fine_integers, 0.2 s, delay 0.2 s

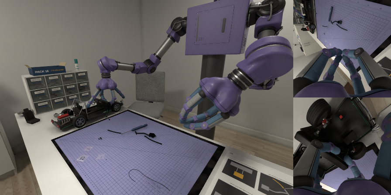R 579 -505 65, 6 0 -100, -2 100 0, 23, tips 0 -22 163, 145 0 158, 0 21 163, -146 0 157. L 680 119 171, 21 -64 -74, -83 28 -47, 8, tips 0 14 179, 13 0 179, 0 -14 178, -13 0 179. Camera 1080 288 390, -72 -62 -31, -65 76 -3
57934,-50526,6544,-370,30795,28,2334,0,-2163,16304,14536,-4,15789,5,2131,16279,-14623,-1,15705,68024,11949,17109,14531,-23783,10399,804,0,1385,17879,1335,22,17884,0,-1378,17847,-1333,22,17884

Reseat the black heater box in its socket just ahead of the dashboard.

57880,-50588,5504,-375,30786,12,2372,0,-2156,16308,14568,-5,15760,5,2138,16326,-14632,-1,15695,68015,11920,17119,14528,-23782,10402,810,0,1387,17936,1333,35,17887,1,-1396,17857,-1331,35,17886
